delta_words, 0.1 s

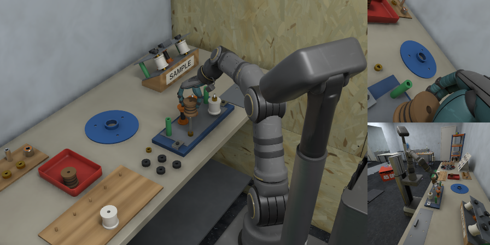R 6 854 1220, 0 100 0, -90 0 43, 36, tips 13 14 104, 20 63 105, 5 62 105. Base. Camera 1012, -1 61 79, 100 2 0

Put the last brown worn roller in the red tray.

R left 12 up 1 near 5 close 15t501513498i499493499m500493498 B500500500
